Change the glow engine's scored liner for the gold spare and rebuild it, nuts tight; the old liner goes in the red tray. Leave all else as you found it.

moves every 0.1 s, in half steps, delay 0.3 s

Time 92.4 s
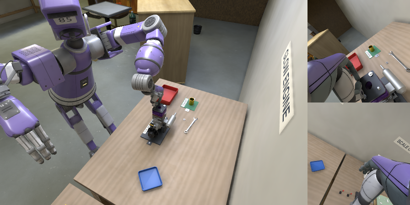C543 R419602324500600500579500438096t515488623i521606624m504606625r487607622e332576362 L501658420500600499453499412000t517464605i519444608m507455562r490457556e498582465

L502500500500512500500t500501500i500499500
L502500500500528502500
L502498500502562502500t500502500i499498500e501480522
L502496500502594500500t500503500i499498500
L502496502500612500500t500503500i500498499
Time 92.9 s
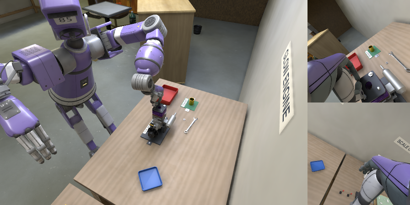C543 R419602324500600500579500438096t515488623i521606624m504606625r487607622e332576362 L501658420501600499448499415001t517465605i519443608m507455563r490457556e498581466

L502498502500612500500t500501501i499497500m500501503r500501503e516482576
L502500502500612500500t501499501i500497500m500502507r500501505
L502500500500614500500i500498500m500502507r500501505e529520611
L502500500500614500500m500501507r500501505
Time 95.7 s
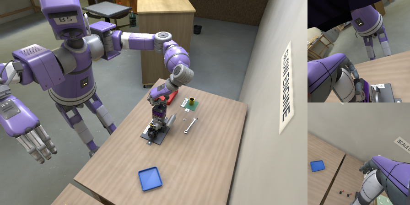C543 R419602324500600500579500438096t515488623i521606624m504606625r487607622e332576362 L501658419500600500600500496004t518467606i518439608m507457574r490459566e509607484

L500500500500484500500t500499497i500503497m500500499r500500499
L502500500500468500500t501495496i501505496m500500497r500500497e504494528
L504500501500432500500t501493496i501506497
L504500501500400500500m500500497r500500497e503492596
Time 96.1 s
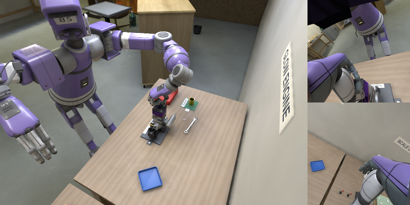C543 R419602324500600500579500438096t515488623i521606624m504606625r487607622e332576362 L501659419501600501600499500001t517465607i519443608m507457574r490459566e509607485

L505500503498380500500i501507497m500500497r500500497
L504500501498380500500m500500497e490476604
L504500501498394500500m500500497r500500497
L502500502498406500500m500500497e486466558
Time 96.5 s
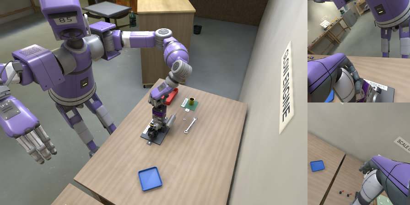C543 R419602324500600500579500438096t515488623i521606624m504606625r487607622e332576362 L502659419501600501585498552000t518463605i519443607m507457571r490459562e510605502

L502500502498410500500t500494498m500500497r500499497
L502500502498418500500
L500500502500420502500m500500497r500499498
L500500502500418502500e502500500
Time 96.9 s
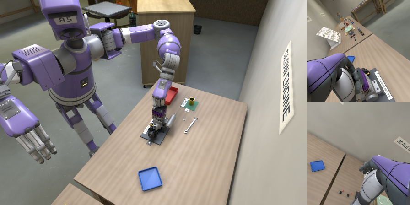C543 R419602324500600500579500438096t515488623i521606624m504606625r487607622e332576362 L502659419500600501526499597000t518464605i519444607m507457567r490459559e507599515

L502500502500414500500
L502500502500406498500t501494498m500498499r500499499
L500500502500398498500
L500502502500390500500e510484412
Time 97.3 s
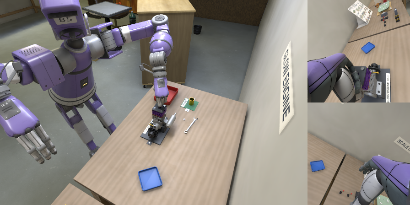C543 R419602324500600500579500438096t515488623i521606624m504606625r487607622e332577362 L502659420499600501468499595000t517464605i519444608m507457564r490458557e507597515

L502502502498396500500
L502502500500414500500
L502502500500428500500e498496428
L502502500502436500500
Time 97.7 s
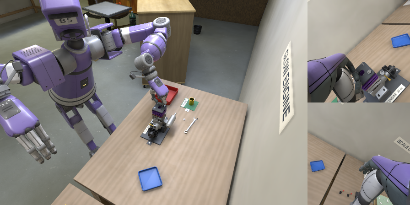C543 R419602324500600500579500438096t515488623i521606624m504606625r487607622e332576362 L502658420499600500412499548000t517464606i519444608m507455563r490457556e509595499

L502502500502438500500
L500502500500436502500e488486441
L500502500500436502500e482462442
Re500500500 L502502500502436500500e476454445
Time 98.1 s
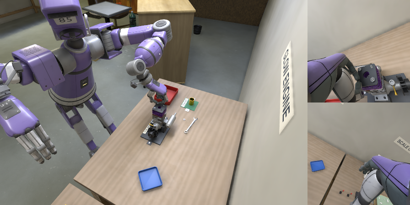C543 R419602324500600500579500438096t515488623i521606624m504606625r487607622e332576362 L502658420500600500400500494000t517464606i519444608m507455563r490457556e508595486

L500502500502436500500e475460447
L500502500500436502500e476468455
L500502500500436502500e476472459
L500502500500434502500e479480464
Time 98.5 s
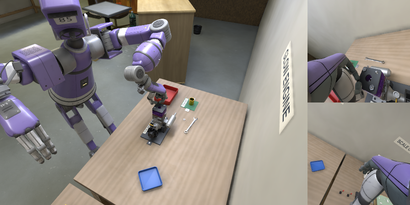C543 R419602324500600500579500438096t515488623i521606624m504606625r487607622e332576362 L501658420500600499411500455000t517464606i519445608m507455563r490457556e504587474

L500502500500436502500e482486468
L500504500500436502500e480484470
L500504500500436502500e451446454
L500504500500438502500e428426443
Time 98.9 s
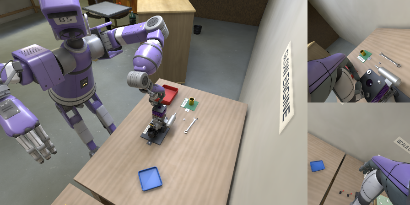C543 R419602324500600500579500438096t515488623i521606624m504606625r487607622e332576362 L501658420501600499440500420000t517464605i519445608m507455563r490457556e499583466

L502500500498452500500e437442454
L502502500498476500500
hold
L502502502
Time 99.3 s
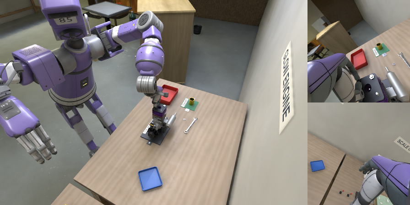C543 R419602324500600500579500438096t515488623i521606624m504606625r487607622e332576362 L501658420501600500480500402000t517464605i519445607m507455563r490457556e488572456

L500500500500500500500
hold
hold
hold
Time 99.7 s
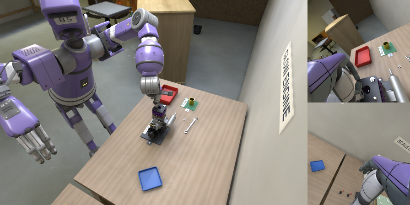C543 R419602324500600500579500438096t515488623i521606624m504606625r487607622e332576362 L501658420502600500486500401000t517464606i519445608m507455563r490457556e487571455

hold
L500500500500500500500
hold
hold
Lt502494497i501506495
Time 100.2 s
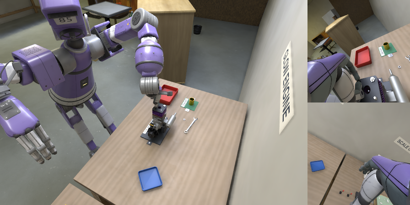C543 R419602324500600500579500438096t515488623i521606624m504606625r487607622e332576362 L501658420502600501486501401000t517464606i519445608m507455563r490457556e486571455

Lt502496499i501504497
L502502502497500505500t500499500i500501500
Lt500501500i500499500
Lt500501500i500498500
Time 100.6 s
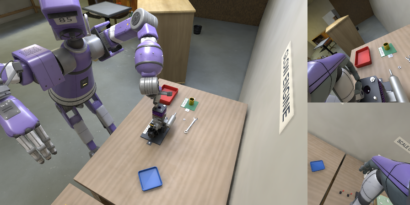C543 R419602324500600500579500438096t515488623i521606624m504606625r487607622e332576362 L501658420503600501486501401000t517464605i519445608m507455563r490457556e486571455

Lt500502500i500498500
Lt500503500i500497500
hold
hold
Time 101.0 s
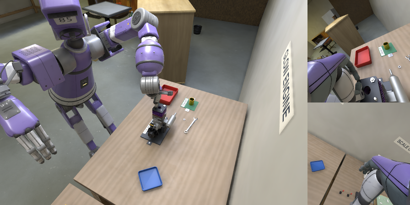C543 R419602324500600500579500438096t515488623i521606624m504606625r487607622e332576362 L501658420501600500486500401002t517466606i519443608m507455563r490457556e487571456

Lt500499500i499498500m500501504r500501504
Lm500502507r500502506
Lt501499501m500502507r500503507
L504500499500506502500m499500506r500501505
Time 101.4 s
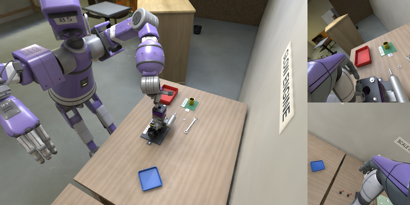C543 R419602324500600500579500438096t515488623i521606624m504606625r487607622e332576362 L501658420501600500486500401006t517468606i518440608m507455564r490457557e487571456

L506498497500510502500m499500505r500500504
L504498497500508500500m500500502
Lm500500502
hold
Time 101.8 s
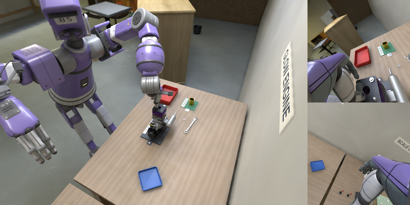C543 R419602324500600500579500438096t515488623i521606624m504606625r487607622e332576362 L502658420500600500482500402005t518467607i518439608m506457572r490460564e487571456

hold
L500500502t500496500i501504500e511508509
Lt500495500i501505500e514510510
L500500502i501506500
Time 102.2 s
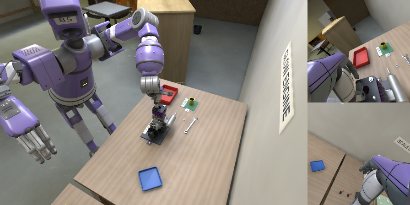C543 R419602324500600500579500438096t515488623i521606624m504606625r487607622e332576362 L502658420500600500481500402005t518467607i518439608m506457574r490459565e487571456

Lt500502500i501506500
Lt500503499i501505499
Lt500500498i500502498
L500498500t500495497i500502497m500500498r500500498
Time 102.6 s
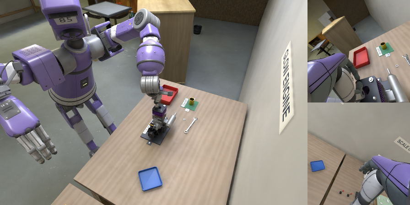C543 R419602324500600500579500438096t515488623i521606624m504606625r487607622e332576362 L502658420500600500481500402000t518465607i519444609m506457574r490459565e489572457

L500496500t500493497i500503497m500500497r500500497
L500492500m500500497
L500486500t501496498i501504498m500500497r500500497e505500507
L500478502500502500500m500500497r500500497e510500515
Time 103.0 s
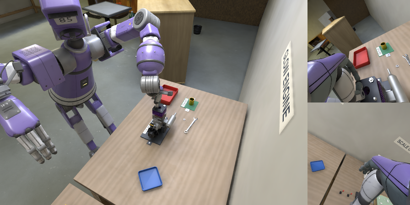C543 R419602324500600500579500438096t515488623i521606624m504606625r487607622e332576362 L502658420500600500481500402000t518463605i519447606m506457572r490459564e489572457

L503474504500504500500t500501502i500499502m500500504r500500504e513500520
L503482504500504500500t499498502i499500502e510500517
hold
Lt500496501r500500501
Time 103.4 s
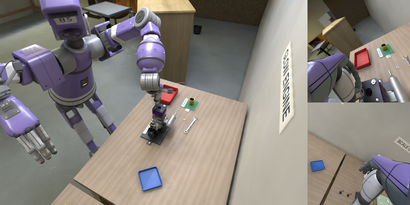C543 R419602324500600500579500438096t515488623i521606624m504606625r487607622e332576362 L502653421500600499479500402000t518461604i520449606m506457570r490460562e490572460

L500500500t501500500
Lt501498499i501503499m500499498r500500498
Lm500500497r500500497
Lt500498499r500500497
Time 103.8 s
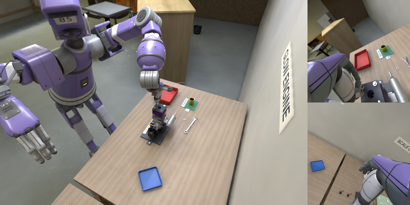C543 R419602324500600500579500438096t515488623i521606624m504606625r487607622e332576362 L502653421500600500479500402000t517460607i519448608m506457574r490459566e491572461

L500500500500506500500t500499499i500501499r500500499
L500500500500514500500t500503500i499495499m500500501r500500501e511510509
L500498500500528500500t500508502i499490500m500500502r500500503
L500498502500544500500t500508500i498490500m500500502
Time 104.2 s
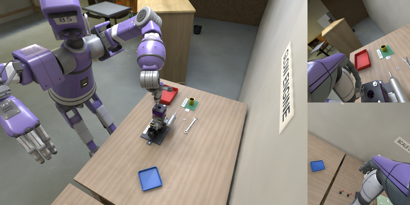C543 R419602324500600500579500438096t515488623i521606624m504606625r487607622e332576362 L502653421500600500477500403000t518460606i520449608m506457571r490459563e491572461

L502498502500562500500m500500502
L500498502500580500500
L501498504500592500500i500499500e521496554
L503496504500600500500e538516574
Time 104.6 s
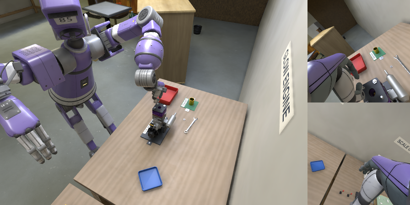C543 R419602324500600500579500438096t515488623i521606624m504606625r487607622e332576362 L502652421500600500448500414006t518468606i518438608m506457574r490459566e492571465

L503498504500602500500e542524583
L502498502500602500500e541532593
R500500500 L502498502500600500500
L503498504500602500500
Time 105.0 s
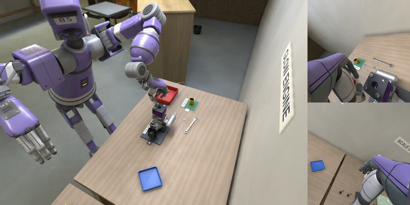C543 R419602324500600500579500438096t515488623i521606624m504606625r487607622e332576362 L503652422500600500405500469007t518469606i518437608m506457574r490459566e499573479

L503496504498600500500e518540615
L503496504498598500500
L503498504500594500500
L503498504500582500500
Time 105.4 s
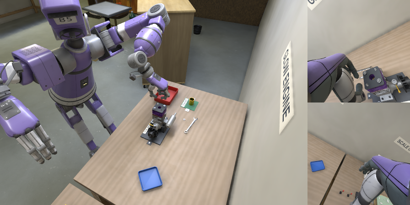C543 R419602324500600500579500438096t515488623i521606624m504606625r487607622e332576362 L503651422500600500408500540007t518469606i518437608m506457574r490459566e504579500

L502498502498566500500
L504498501498546502500
L504500501500528500500e496502515
L502500500500512500500
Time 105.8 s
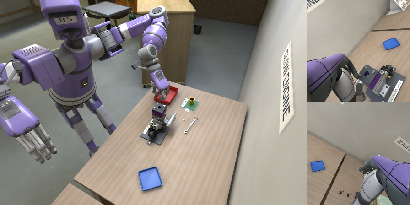C543 R419602324500600500579500438096t515488623i521606624m504606625r487607622e332576362 L503650423501600500448500585007t518469606i518437608m506457574r490459566e504587517

hold
hold
L501502504500498500500t500501500i500499500
L501504520496486503500t500502500i500498500
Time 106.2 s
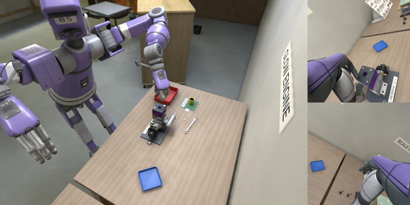C543 R419602324500600500579500438096t515488623i521606624m504606625r487607622e332576362 L503650423500600500459500591007t518469606i518437608m506457574r490459566e503587519

L501508540493474507500
L504512560489462510500e485550567
L506518572487454512500e476556578
L505536566487450512500
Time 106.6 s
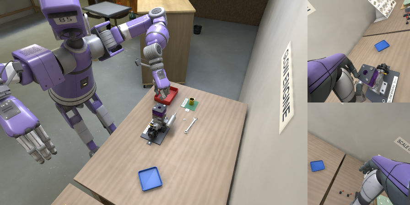C543 R419602324500600500579500438096t515488623i521606624m504606625r487607622e332576362 L504651427498600497451502587009t518470606i518436608m506457574r490459566e502589524

L500552546487452512500
L496566519487450512500
L495574497487450512500
L494576483487450512500
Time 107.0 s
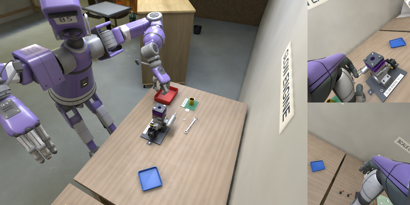C543 R419602324500600500579500438096t515488623i521606624m504606625r487607622e332576362 L504658439493599486424504565010t518470606i518435608m506457574r490459566e498600537

L491574479485452512500e531526433
L491572479489464508500e530524435
L493570479495478505500
L496556482498490502500
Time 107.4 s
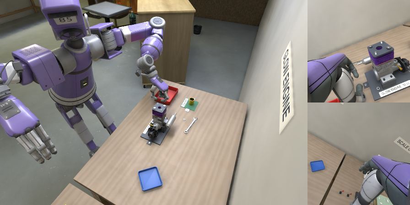C543 R419602324500600500579500438096t515488623i521606624m504606625r487607622e332576362 L503674437491596473406501534010t518470606i518435608m506457574r490459566e503606528

L496540486
L497522494
hold
hold
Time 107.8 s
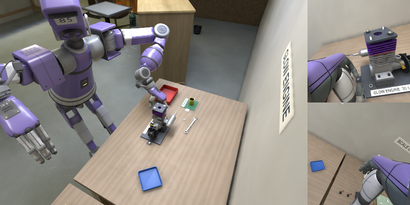C543 R419602324500600500579500438096t515488623i521606624m504606625r487607622e332576362 L501687433492595470403499524010t518470606i518435608m506457574r490459566e507611518

L499508492
L500516484
L501524478
L501526478
L497524480
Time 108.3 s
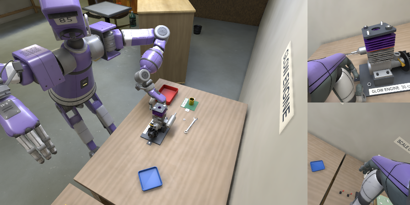C543 R419602324500600500579500438096t515488623i521606624m504606625r487607622e332576362 L501688432492595470403500524010t518470606i518435608m506457574r490459566e508613515

L498524484
L499520490e501506480
L499516494
L499506496500500498500
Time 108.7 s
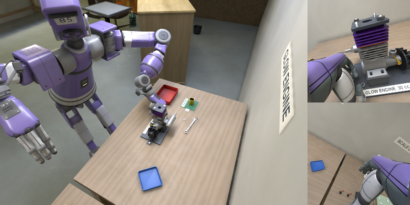C543 R419602324500600500579500438096t515488623i521606624m504606625r487607622e332576362 L501693427492595470403499524010t518470606i518435608m506457574r490459566e509616509

L498504500
hold
hold
hold
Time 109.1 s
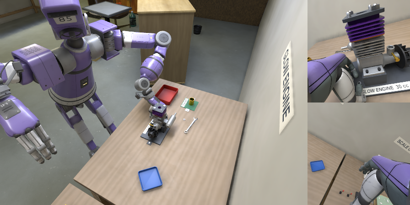C543 R419602324500600500579500438096t515488623i521606624m504606625r487607622e332576362 L501696426493595470403500524010t518470606i518435608m506457574r490459566e509617507

L500502500
L500504500
L500504500
L500504500
hold
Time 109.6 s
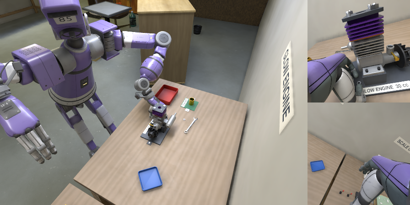C543 R419602324500600500579500438096t515488623i521606624m504606625r487607622e332576362 L501696426493595470403500524010t518470606i518435608m506457574r490459566e509617507

L500504500
hold
L500504500
hold
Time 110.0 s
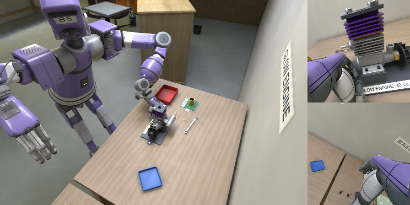C543 R419602324500600500579500438096t515488623i521606624m504606625r487607622e332576362 L501697426493595470403500524010t518470606i518435608m506457574r490459566e509617507

L500500500
Lt500500501
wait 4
Lt500499500i500502500
Lt500495500i500505500
hold
Li501505500
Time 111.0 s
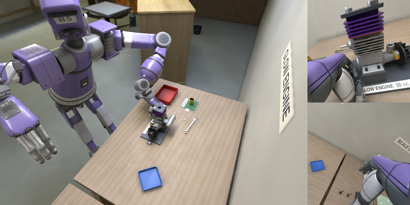C543 R419602324500600500579500438096t515488623i521606624m504606625r487607622e332576362 L501697426493595470403500524008t518470606i518436608m506457574r490459566e509618507

Li501505500
Lt500499500i501505500
Lt500498500i500505500
Lt500501499i500501499
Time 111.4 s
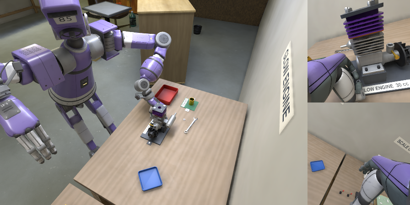C543 R419602324500600500579500438096t515488623i521606624m504606625r487607622e332576362 L501697426493595470403500524001t518465606i519442608m506457574r490459566e509618507

Lt500498498i500503498m500500498r500500499
Lm500500497r500500497
Lt500496498i501504498m500500497
Lt500495499i501505498m500500497r500500497
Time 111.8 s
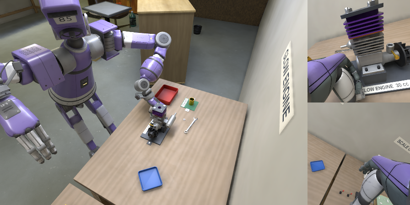C543 R419602324500600500579500438096t515488623i521606624m504606625r487607622e332576362 L501697426493595470403500524000t518466606i519444608m506457574r490459566e509618507

Lt500497499i501504498m500500497r500500497
Lt500498500i500503499m500500497
Lm500500497r500499498
Lm500499498
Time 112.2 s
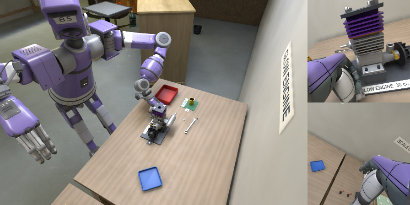C543 R419602324500600500579500438096t515488623i521606624m504606625r487607622e332576362 L501697426493595470403500524000t518465606i519444608m507457570r490459562e509618507

Lt500497499i501504498r500499499
L500500500m500499499r500499499
L500498500t500496498i501505497m500500498r500499498
L502492502m500500497r500499497
L503488504t500496499
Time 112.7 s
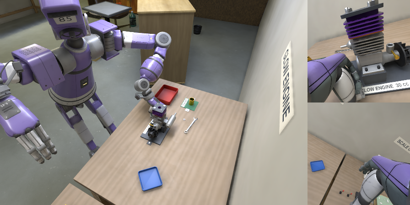C543 R419602324500600500579500438096t515488623i521606624m504606625r487607622e332576362 L501697426493595470403500524000t518465606i519444608m507456567r490458559e509617507

L501490504t500497499i501503498m500500499r500500499
Lm500500501r500501501
Lm500500502r500501502
Li500503499m500500502r500501502
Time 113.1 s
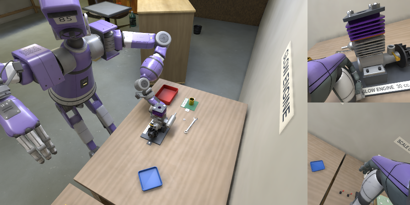C543 R419602324500600500579500438096t515488623i521606624m504606625r487607622e332576362 L501695427493595470403500524000t518465606i519445608m507456564r490457557e509617509

L500498500
L503488506
L508474511
L517472522
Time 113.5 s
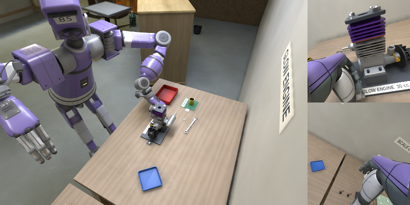C543 R419602324500600500579500438096t515488623i521606624m504606625r487607622e332576362 L501695427493595470403500524000t518465607i519445608m507456566r490458559e509616509

L528482530
L544494540500512500500
L553502547500524500500
L555504549500530500500
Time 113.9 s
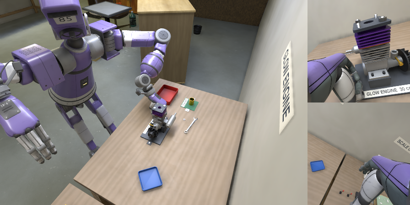C543 R419602324500600500579500438096t515488623i521606624m504606625r487607622e332576362 L505690431493595470403500524000t518465607i519445608m507456566r490458559e507614516

L553504545498530500500t500496498m500500501r500500501e466498573
L541512537498524502500i501504498e473506552
L528524525500514500500t500495498m500500499r500499499e485512526
L514528512500506500500t500496498r500499498e498510500
